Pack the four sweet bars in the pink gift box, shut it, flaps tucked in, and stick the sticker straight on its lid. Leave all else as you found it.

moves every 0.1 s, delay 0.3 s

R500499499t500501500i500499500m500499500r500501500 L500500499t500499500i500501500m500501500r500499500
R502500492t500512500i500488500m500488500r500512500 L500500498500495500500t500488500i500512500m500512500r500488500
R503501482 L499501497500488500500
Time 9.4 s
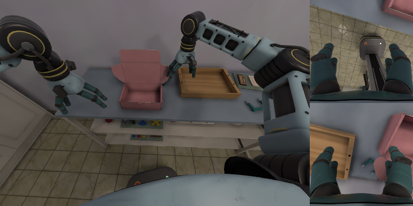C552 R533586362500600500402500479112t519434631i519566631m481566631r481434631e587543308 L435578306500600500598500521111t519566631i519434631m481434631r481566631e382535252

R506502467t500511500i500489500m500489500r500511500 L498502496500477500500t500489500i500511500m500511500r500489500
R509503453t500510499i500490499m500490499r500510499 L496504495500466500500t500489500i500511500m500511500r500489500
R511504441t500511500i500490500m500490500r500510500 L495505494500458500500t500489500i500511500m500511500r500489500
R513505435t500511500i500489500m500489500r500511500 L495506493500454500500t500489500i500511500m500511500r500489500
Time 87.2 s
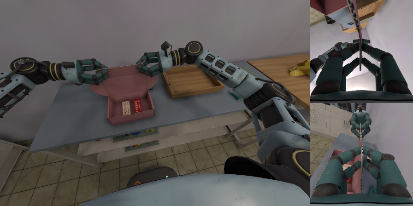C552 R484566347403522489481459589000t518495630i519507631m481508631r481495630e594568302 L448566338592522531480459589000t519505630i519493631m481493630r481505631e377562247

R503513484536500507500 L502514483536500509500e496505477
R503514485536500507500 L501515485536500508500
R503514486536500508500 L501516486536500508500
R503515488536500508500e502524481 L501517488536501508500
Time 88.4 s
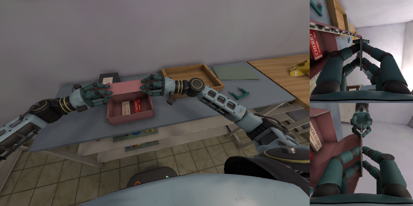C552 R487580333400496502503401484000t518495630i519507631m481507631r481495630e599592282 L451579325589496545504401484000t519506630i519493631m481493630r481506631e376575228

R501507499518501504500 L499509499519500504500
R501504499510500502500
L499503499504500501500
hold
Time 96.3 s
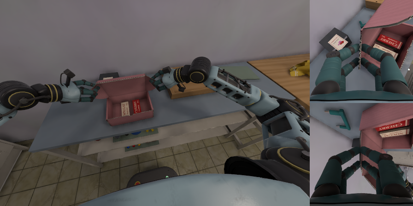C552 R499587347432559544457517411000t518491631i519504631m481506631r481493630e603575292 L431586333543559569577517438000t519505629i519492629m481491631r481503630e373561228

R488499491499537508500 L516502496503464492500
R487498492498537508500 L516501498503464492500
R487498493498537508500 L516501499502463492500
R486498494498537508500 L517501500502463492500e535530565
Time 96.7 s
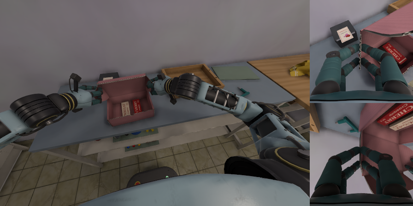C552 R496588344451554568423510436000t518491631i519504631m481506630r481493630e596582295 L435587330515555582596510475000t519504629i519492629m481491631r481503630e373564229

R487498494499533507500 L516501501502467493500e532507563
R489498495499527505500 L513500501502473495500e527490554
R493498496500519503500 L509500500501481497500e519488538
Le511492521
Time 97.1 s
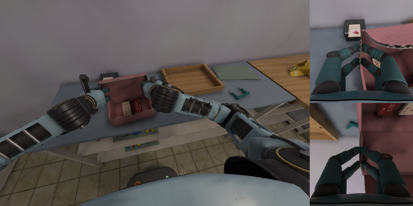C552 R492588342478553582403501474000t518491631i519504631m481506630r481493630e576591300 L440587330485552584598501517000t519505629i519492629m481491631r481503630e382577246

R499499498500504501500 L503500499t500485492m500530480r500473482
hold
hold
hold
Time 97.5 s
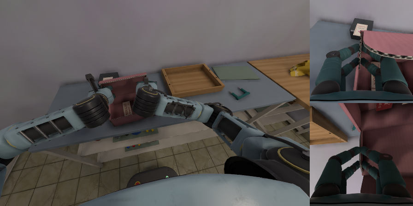C552 R490587341494552585400497495000t518492631i519504631m481506630r481493630e561592302 L442587330469552580593497537000t519505629i519492629m481491631r481503630e389574261

R503499500500494499500t500511495i500485492m500484492r500514493 L498500499499505501500t500492496i500513494m500516492r500486492e491492492
R506499501500488497500t500499500i500499500m500501500r500501500 L496500498499512502500t500500499i500501500m500499500r500499500
R509499501500483496500t500498500i500502500m500502500r500498500 L493500497499517503500t500502500i500498500m500498500r500502500
R509499501500480496500t500496500i500504500m500504500r500496500 L492500497499520503500t500504500i500496500m500496500r500504500
R509499501501478496500t500490500i500514500m500511500r500490500 L491500497499522504500t500511501i500489500m500491500r500516500
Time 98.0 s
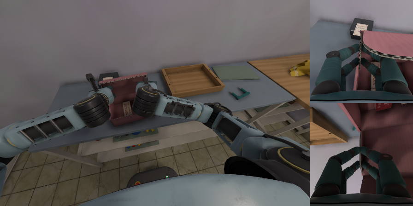C552 R490587341494552585400497495000t518492631i519504631m481506630r481493630e561592302 L442587330469552580593497537000t519505629i519492629m481491631r481504630e388573261

R510499501501477496500t500477499i500525499m500523500r500477499 L490499497499523504500t500525501i500477501m500479499r500525500
R512498501501476495500t500476499i500522500m500520501r500475499 L489498496499525505500t500522501i500483501m500478498
R513497501501474495500t500480498i500514500m500514500r500485499 L488496496498526505500t500514501m500485499r500514500
R516494501501472494500t500495500r500496500 L486494494498529506500t500503500m500497500
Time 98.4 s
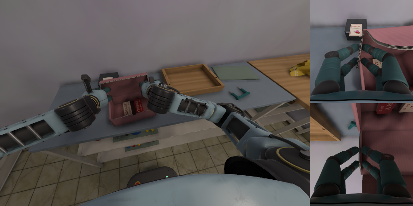C552 R492587342477553582404502472007t518486631i519509631m481510631r481487631e574591301 L440587330486553584599502515006t519510629i519487630m481485631r481508630e380568249

R520491500501470494500t500505501 L483491492499531505500t500500501m500503501
R528485498500467495500t500508501r500503501 L476485487498533504500
R535479496498465497500r500502500 L469477482497534502500
R533478498491475504500 L471475486494525492500
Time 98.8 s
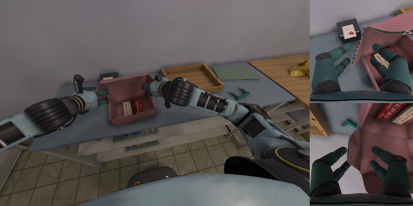C552 R496587343457554572417508444051t518462630i519529631m481529631r481467631e590586297 L436587329509555583598508484043t519531631i519471631m481466630r481529631e374561233

R523484504479491513500 L479481496488509479500
R511493510468506518500 L487492505480495470500
R504500513462513519500 L492500510474487467500
R501503512460517517500 L494503510471483468500
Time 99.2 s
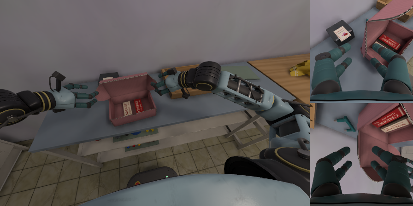C552 R505581341436558550444509418044t518469631i519530631m481530631r481470631e609572287 L428582324536559572586509449043t519530631i519470631m481470631r481529631e372552216

R502504511460518515500 L495503509470482469500
R501503510459518514500 L495503509469482471500
R501503511459518513500 L495503509468482472500
R501504511458519511500 L495503510467481473500
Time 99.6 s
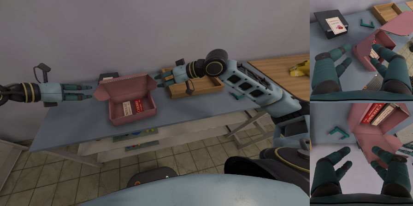C552 R508580345427560533438464430044t518470631i519530631m481530631r481470631e609571287 L424580326552560561585464462043t519530631i519470631m481470631r481529631e372553219

R501505511458519509500e486503513 L495504510466481475500e503504525
R501504511458519507500e485501514 L496504510465481476500e502503526
R501503511458519506500e484500515 L496503510464481478500
R501504511458519504500 L495503510463481479500
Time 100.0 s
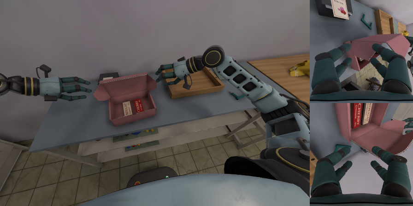C552 R508581348424562519436429472044t518470631i519530631m481530631r481470631e605574291 L422581329561562549570429501043t519530631i519470631m481470631r481529631e373556227

R501504511458518502500 L495503510462481480500
R500504511458518500500 L495504510461481482500
R500504511458518499500 L496504510461482483500
R500504511459518498500 L496504509462482485500
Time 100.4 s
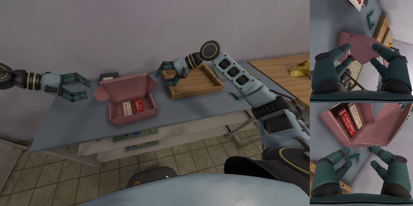C552 R508583352421562504441423526044t518470631i519530631m481530631r481470631e600574295 L421583332569562537543423548043t519530631i519470631m481470631r481529631e374557236

R501504509461517496500 L496504508463483488500
R501502508467514496500 L497502507469486491500
R501501506476511496500 L498501505476490493500
R500501503485507497500 L499501503485494496500
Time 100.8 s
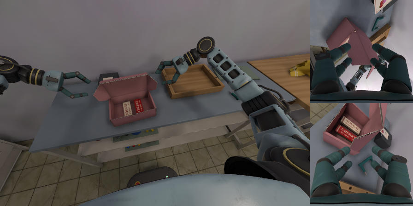C552 R508585356421561490452449571044t518470631i519530631m481530631r481470631e593574301 L419585336576560524514449585043t519530631i519470631m481470631r481529631e377558246

L500500501
hold
L501499499500499500500
hold
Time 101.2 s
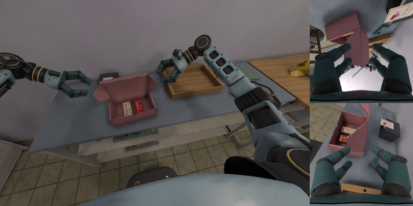C552 R508586358422559481461478590044t518470631i519530631m481530631r481470631e588573304 L418586338579559516497478598043t519530631i519470631m481470631r481529631e380558252

hold
R493499501501497501500 L509500494501497500500
R486500502501494501500 L518500490501494501500
R481500500502493501500 L524500488502493501500
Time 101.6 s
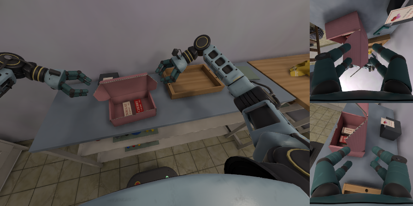C552 R508586358422559480462480590044t518470631i519530631m481530631r481470631e587573304 L418586338579559515496480598043t519530631i519470631m481470631r481529631e380558253

R480500496502495500500 L524500490501495500500
R483500492501497500500 L522501493501497499500
R486500490e497500501 L520501495
R489501489 L517501496
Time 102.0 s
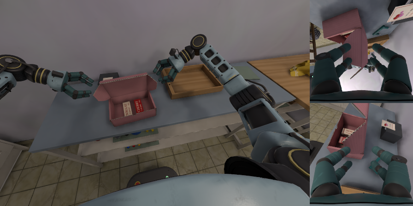C552 R505586359423559477457479588044t518470631i519530631m481530631r481470631e583573307 L423586336578560520491479597043t519530631i519470631m481470631r481529631e378558248

R490501489 L516500497500500500500
R489501489 L516500498
R488500491 L516500499
R488500492 L515500500e502496507
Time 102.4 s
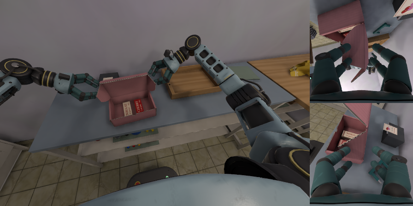C552 R500586357423559475455478587044t518470631i519530631m481530631r481470631e581573307 L429586334577559523488478597043t519530631i519470631m481470631r481529631e377559246

R489500494 L513500501e502497506
R493500496 L509499501
Rt501500500
hold
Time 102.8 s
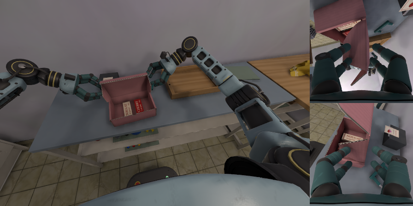C552 R495587353423559475455478587044t518470631i519530631m481530631r481470631e581574307 L435587334577559523488478597043t519530631i519470631m481470631r481529631e377558246

hold
hold
Rt500500501
R500499498501500500500 L501500498501500501500
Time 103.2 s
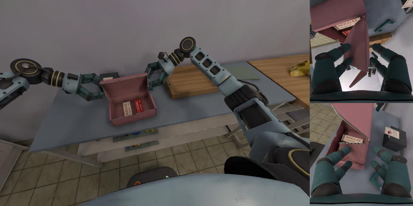C552 R493587353423559475455478587044t519470631i519530631m481530631r481470631e580574307 L437587335577559523488478597043t519530631i519470631m481470631r481529631e377558247

R501501494505498501500 L503501494504501502500
R502503490509496502500 L505503490508503504500
R503505486514495503500 L507505487513504506500
R503506485518494503500 L508506485517506507500
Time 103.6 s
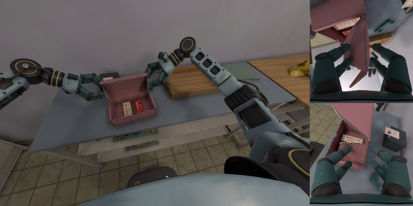C552 R493587353423559475455478586044t519470632i519530631m481530631r481470631e580574307 L437587335577559523489477597043t519530631i519470631m481470631r481529631e377558247

R502508484520492503500 L508507485518508509500
R501508484521489501500t500500499 L508508486518510511500
R501509484521488499500 L509510487517512513500
R500510484521487498500 L510511487516512514500
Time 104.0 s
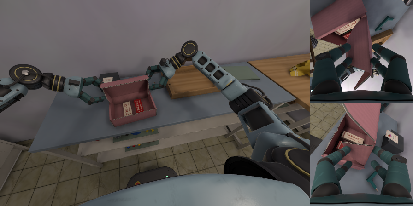C552 R494589349423561481451462578044t519470632i519530631m481530631r481470631e585576305 L439589331574561528496462592043t519530631i519470631m481470631r481530631e376558242

R500511485521488497500 L510512488516512514500
R500512486521488497500t500501500 L509512488516512515500
R502513487521490497500e511500493 L507512488516511515500
R503513488521491497500t500502500i500499499e513499492 L505512489515509515500r500498501
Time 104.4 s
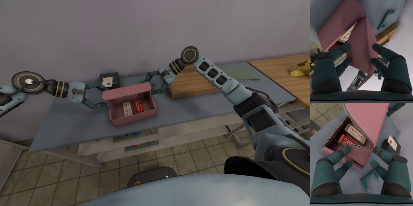C552 R494592344426566486441445558046t519469631i519531631m481530631r481470631e589578302 L441592327569566532515445582043t519530631i519470631m481469631r481531631e375558238

R504512489519493498500 L503512490514507513500
R504510491516494498500i500498499 L502510491512505511500m500503499
R503506495t500503500 L501507494
R502503497505498499500 Lr500497500
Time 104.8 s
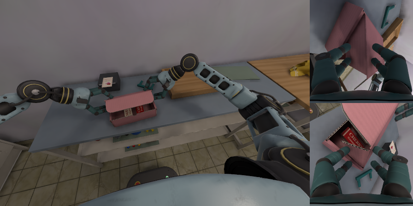C552 R495597340429570495433435535046t519469631i519531631m481530631r481470631e593578299 L443596323561571537535435567043t519530631i519470631m481468631r481531631e374557236

Ri500497500 L501501499501501501500m500501500
L501500499r500496499
Ri500496500 Lm500499500
Lr500496499
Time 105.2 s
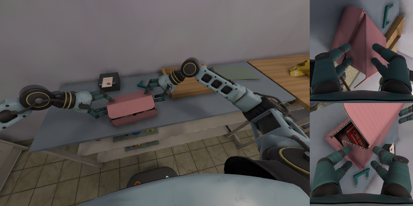C552 R495599338430572500431432525045t519471631i519532631m481530631r481470631e596578297 L443599322557572541542432561043t519530631i519470631m481470631r481532632e373557233

Rt499500500 L498493499r500496499
Ri500496500 L494481500
L490466501499499500500
Rt500499500i500496500 L488454501498497500500r500501500
Rt501499500i500496500 L494454502495489498500
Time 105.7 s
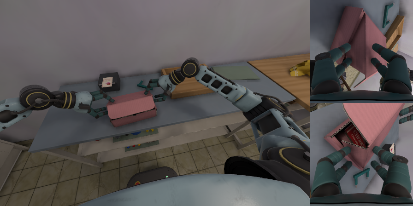C552 R495599338430572500430432525044t519471631i519531631m481530631r481470631e596578297 L443598321557572540543432560043t519530631i519470631m481470631r481530631e373557233

L507464502491476495500
Ri500496500 L521476503487464491500
L530483503486457489500r500501500e504491523
L542487499487459489500e509490534
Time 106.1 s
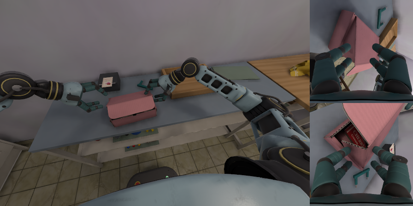C552 R496599338430572500431432525044t518470631i519531631m481530631r481470631e596578297 L439585322555572541539434564043t519530631i519470631m481470631r481528631e373554232

Ri500495499 L557490494491467490500e514491546
L570494489494477492500e522492557
L577495486497486495500e531490564
L579497484498492497500e540488566
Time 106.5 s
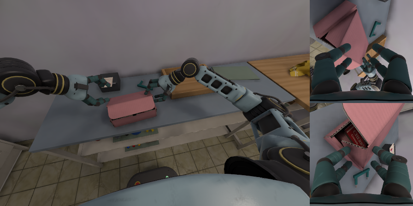C552 R495599338430572500431432525044t519470631i519530632m481530631r481470631e596578297 L448579323542575552499443582043t519530631i519470631m481470631r481529631e374552239

L578498483499495498500
L564505487
L542518493
L521526499
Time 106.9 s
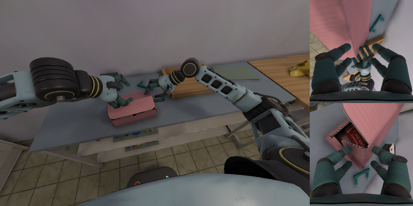C552 R495599338430572500431432525044t519470631i519530631m481530631r481470631e596578297 L469577320536575556478449583043t519530631i519470631m481470631r481530631e384548260

L506527503500500499500
Ri500495499 L500522504
L497518505
R502498504498501501500 L498512505
